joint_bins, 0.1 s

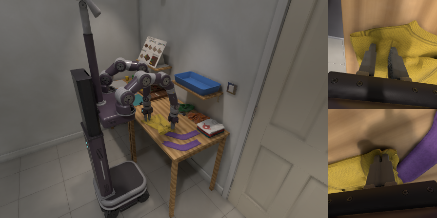R joints -2 55 34 71 2 22 -169, 467 -174 25, -4 2 -100, -19 -98 -1, 3. L joints -24 50 36 94 -25 0 -40, 349 59 19, 0 0 -100, 100 0 0, 26. Torso joints 771. Base. Camera -306 -1193 951, 48 72 -50, 84 -54 2

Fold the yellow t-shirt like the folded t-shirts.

128 128 128 128 128 128 128 1 128 127 131 127 128 128 128 71 128 128 128 128
